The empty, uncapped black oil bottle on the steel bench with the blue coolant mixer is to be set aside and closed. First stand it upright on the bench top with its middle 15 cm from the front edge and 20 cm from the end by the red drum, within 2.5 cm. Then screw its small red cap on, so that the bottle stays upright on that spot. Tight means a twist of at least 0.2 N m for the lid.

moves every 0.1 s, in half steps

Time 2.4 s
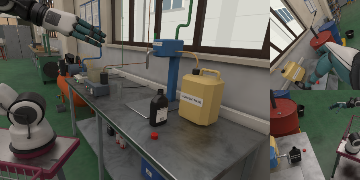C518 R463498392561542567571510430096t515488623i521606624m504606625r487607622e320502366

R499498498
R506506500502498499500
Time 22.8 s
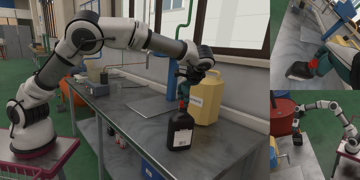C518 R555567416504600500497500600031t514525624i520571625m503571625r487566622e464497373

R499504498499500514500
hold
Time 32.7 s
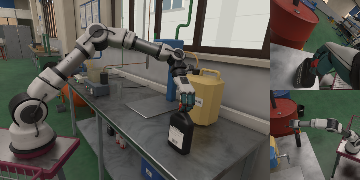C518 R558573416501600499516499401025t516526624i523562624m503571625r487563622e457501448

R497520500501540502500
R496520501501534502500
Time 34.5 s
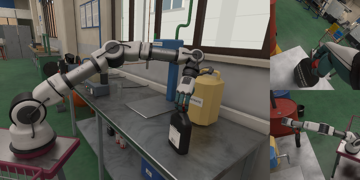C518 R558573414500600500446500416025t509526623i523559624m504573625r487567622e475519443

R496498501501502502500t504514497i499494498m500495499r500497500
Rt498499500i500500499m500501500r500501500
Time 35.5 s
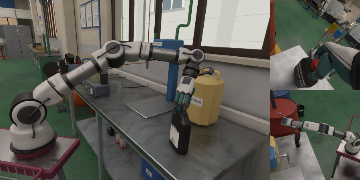C518 R557573415500600500445500416062t514508624i521585625m504585625r488585622e475519443

hold
hold
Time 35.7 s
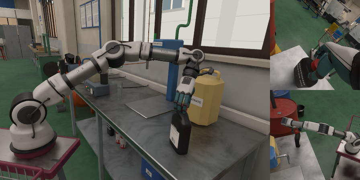C518 R557573415500600500445500416060t515509624i521584625m504585625r488585622e475519443

hold
hold
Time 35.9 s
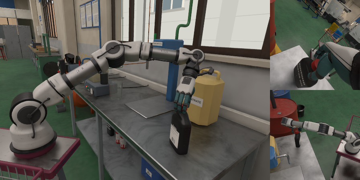C518 R558573415500600500445500416060t515509624i521584625m504585625r488585622e475519443

R497478500t500497500i500503500m500503500r500503500
R496458498499498498500t500492500i500508500m500507500r500507500
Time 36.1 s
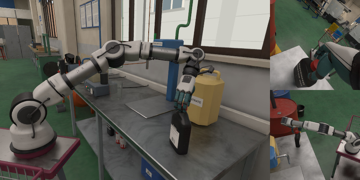C518 R558571415500600500445500416061t515509624i521585625m504585625r488586622e475518443

R492436497496496493500
R489424499494494484500
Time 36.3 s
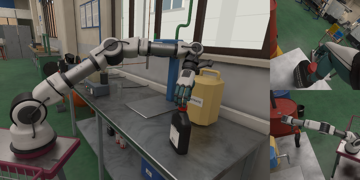C518 R557563415504600498447501415074t515502624i521591625m504591625r488592622e473515443

R479430500488490474500
R473446499482486463500
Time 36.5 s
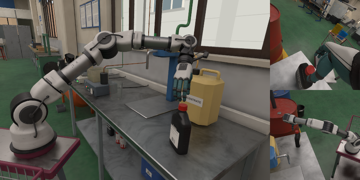C518 R555556415515599494451502413075t515502624i521592625m504592625r488592622e466509446

R469454500480484459500
R467456499481484456500
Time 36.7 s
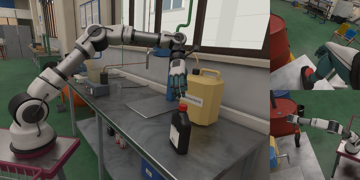C518 R553552415531595489457503410075t515502624i521592625m504592625r488592622e454501451

R469458498478484456500
R470460499478484456500
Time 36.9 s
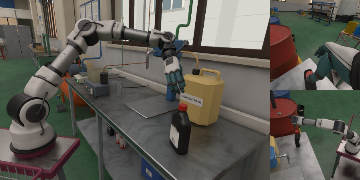C518 R551547414547587484463503407075t515502624i521592625m504592625r488592622e442495456

R473464499482484460500
R475468498484486466500
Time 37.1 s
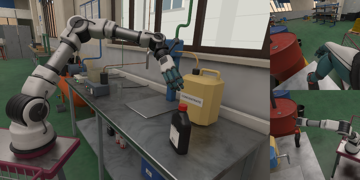C518 R549544414560578483469502405075t515502624i521592625m504592625r488592622e432492459

R482474497486492475500
R489482499491496484500
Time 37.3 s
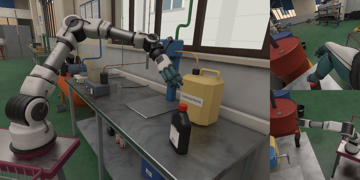C518 R547541414566573481472501404075t515502624i521592625m504592625r488592622e426491462

R493490498495498491500
hold
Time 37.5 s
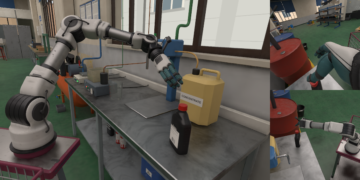C518 R547541414568571481473500404075t515502624i521592625m504592625r488592622e424491463

hold
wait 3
R497498497
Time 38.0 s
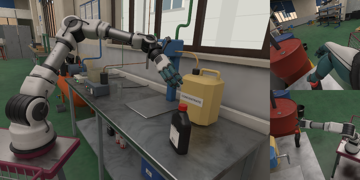C518 R547541414568571481472500404075t515502624i521592625m504592625r488592622e424492464

hold
hold
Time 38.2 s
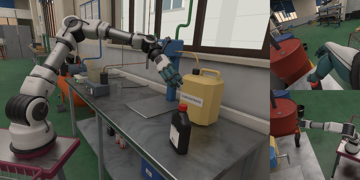C518 R547541414568571480472500404075t515502624i521592625m504592625r488592622e424492464

R497496497
hold
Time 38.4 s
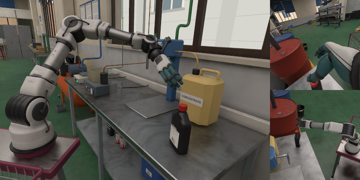C518 R547541414568571480472500404075t515502624i521592625m504592625r488592622e424492464

hold
hold
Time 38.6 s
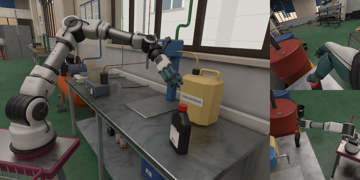C518 R547541414568571480472500404075t515502624i521592625m504592625r488592622e424492464

hold
hold
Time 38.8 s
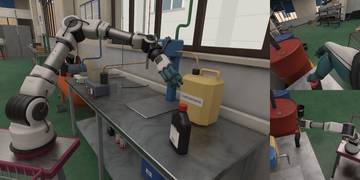C518 R547541414568571480472500404075t515502624i521592625m504592625r488592622e424492464

done
